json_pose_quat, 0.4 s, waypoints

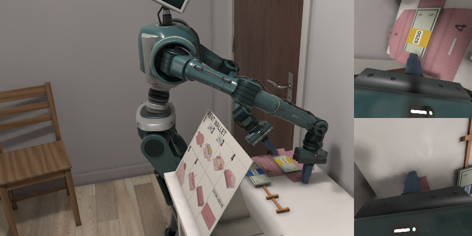R 509 -418 14, -17 -14 -98, -96 -20 19, 0. L 443 -215 29, 62 -28 -73, -79 -29 -55, 0. Base. Camera 66 -1637 828, -1 92 -40, 100 -1 -6
{"right": {"position": [0.509, -0.418, 0.014], "rotation": [0.109, 0.774, -0.624, -0.021], "gripper": 0.000}, "left": {"position": [0.443, -0.215, 0.029], "rotation": [0.092, -0.720, 0.590, -0.353], "gripper": 0.000}, "base": [0.000, 0.000, 0.000]}

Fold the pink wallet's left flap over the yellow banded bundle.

{"right": {"position": [0.507, -0.406, 0.013], "rotation": [0.105, 0.774, -0.624, -0.024]}, "left": {"position": [0.444, -0.212, 0.020], "rotation": [0.091, -0.725, 0.591, -0.342]}}
